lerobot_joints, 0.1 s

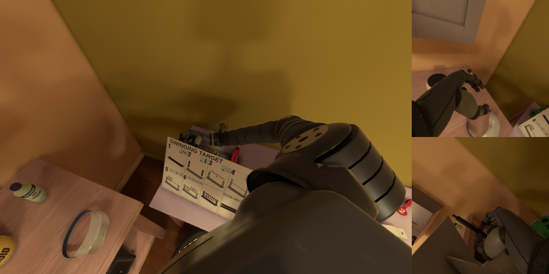R joints 26 48 -71 61 19 56 119, 486 -220 147, 0 100 -1, 100 0 1, 0, tips 19 35 107, 20 55 107, 6 45 63, -10 43 56, -22 42 51. L joints 18 105 -57 121 48 13 97, 428 331 342, 20 -79 -58, -97 -25 1, 38, tips 15 -20 124, 24 -73 126, 6 -73 125, -10 -40 66, -21 -39 59. Torso joints 835. Base. Head -40 54. Camera 105 -47 775, 44 -37 -81, -64 -76 0
{"right_j1.pos": 25.6, "right_j2.pos": 47.9, "right_j3.pos": -71.1, "right_j4.pos": 61.1, "right_j5.pos": 19.4, "right_j6.pos": 55.9, "right_j7.pos": 118.7, "right_grip.pos": 0, "right_thumb_x.pos": 18.5, "right_thumb_y.pos": 34.9, "right_thumb_z.pos": 106.5, "right_index_x.pos": 19.8, "right_index_y.pos": 54.8, "right_index_z.pos": 107.5, "right_middle_x.pos": 6.5, "right_middle_y.pos": 45.1, "right_middle_z.pos": 62.9, "right_ring_x.pos": -10.1, "right_ring_y.pos": 43.1, "right_ring_z.pos": 56.0, "right_little_x.pos": -21.8, "right_little_y.pos": 41.7, "right_little_z.pos": 51.3, "left_j1.pos": 18.4, "left_j2.pos": 104.5, "left_j3.pos": -56.6, "left_j4.pos": 121.2, "left_j5.pos": 48.4, "left_j6.pos": 13.3, "left_j7.pos": 96.6, "left_grip.pos": 39, "left_thumb_x.pos": 14.5, "left_thumb_y.pos": -20.3, "left_thumb_z.pos": 124.2, "left_index_x.pos": 23.9, "left_index_y.pos": -73.0, "left_index_z.pos": 125.6, "left_middle_x.pos": 6.0, "left_middle_y.pos": -73.2, "left_middle_z.pos": 125.4, "left_ring_x.pos": -9.7, "left_ring_y.pos": -40.3, "left_ring_z.pos": 66.0, "left_little_x.pos": -21.4, "left_little_y.pos": -39.3, "left_little_z.pos": 59.5, "t1.pos": 834.9, "forward.pos": 0.0, "left.pos": 0.0, "turn_left.pos": 0.0, "pan.pos": -40.1, "tilt.pos": 54.5}

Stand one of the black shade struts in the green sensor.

{"right_j1.pos": 25.6, "right_j2.pos": 47.2, "right_j3.pos": -71.1, "right_j4.pos": 60.7, "right_j5.pos": 18.7, "right_j6.pos": 54.7, "right_j7.pos": 117.0, "right_grip.pos": 1, "right_thumb_x.pos": 20.5, "right_thumb_y.pos": 54.9, "right_thumb_z.pos": 94.5, "right_index_x.pos": 22.8, "right_index_y.pos": 36.8, "right_index_z.pos": 94.5, "right_middle_x.pos": 6.5, "right_middle_y.pos": 44.3, "right_middle_z.pos": 64.7, "right_ring_x.pos": -10.1, "right_ring_y.pos": 43.1, "right_ring_z.pos": 57.0, "right_little_x.pos": -20.9, "right_little_y.pos": 40.9, "right_little_z.pos": 52.2, "left_j1.pos": 18.2, "left_j2.pos": 104.4, "left_j3.pos": -56.2, "left_j4.pos": 121.1, "left_j5.pos": 48.3, "left_j6.pos": 13.1, "left_j7.pos": 96.9, "left_grip.pos": 39, "left_thumb_x.pos": 14.2, "left_thumb_y.pos": -19.6, "left_thumb_z.pos": 124.2, "left_index_x.pos": 23.9, "left_index_y.pos": -73.0, "left_index_z.pos": 125.5, "left_middle_x.pos": 5.8, "left_middle_y.pos": -73.2, "left_middle_z.pos": 125.5, "left_ring_x.pos": -9.8, "left_ring_y.pos": -40.5, "left_ring_z.pos": 66.0, "left_little_x.pos": -21.2, "left_little_y.pos": -39.3, "left_little_z.pos": 59.1, "t1.pos": 834.7, "forward.pos": 0.0, "left.pos": 0.0, "turn_left.pos": 0.0, "pan.pos": -40.1, "tilt.pos": 54.5}
